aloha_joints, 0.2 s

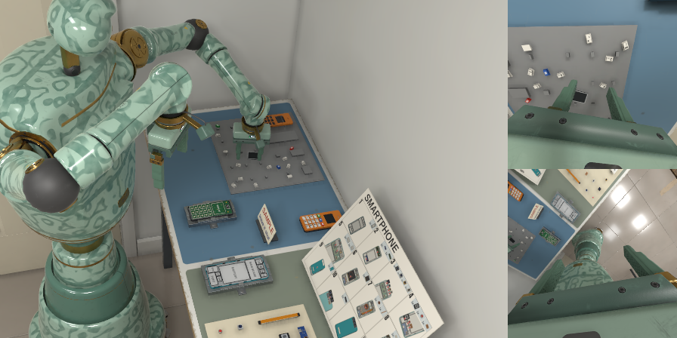R joints 138 36 -95 108 -92 123 -149, 347 -138 510, 0 0 -100, 0 -100 0, 110. L joints 39 72 -61 104 92 -87 -12, 363 420 63, -3 4 -100, -94 -34 2, 56. Torso joints 391. Base. Camera 761 -1052 1465, -18 70 -69, 95 31 7
[0.677, 1.256, -1.066, 1.824, 1.608, -1.515, -0.210, 0.51, 2.410, 0.628, -1.655, 1.882, -1.614, 2.145, -2.602, 1.00, 0.391, 0.000, 0.000, 0.000]

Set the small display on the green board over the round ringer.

[0.647, 1.294, -1.050, 1.731, 1.608, -1.436, -0.403, 0.51, 2.410, 0.628, -1.656, 1.881, -1.614, 2.146, -2.603, 1.00, 0.391, 0.000, 0.000, 0.000]
